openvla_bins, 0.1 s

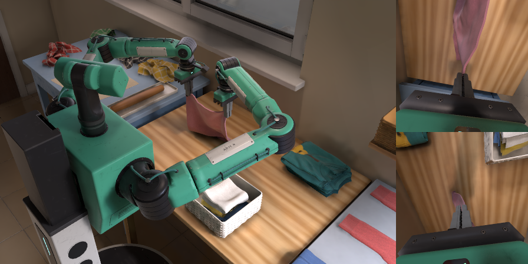R 118 -73 1531, 4 76 65, -73 46 -50, 3. L -38 -171 1652, 4 76 65, -73 46 -50, 3. Base. Camera 1114, 0 -78 -62

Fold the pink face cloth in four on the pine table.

122 138 128 130 128 126 0 122 138 128 130 129 127 0 128 128 128
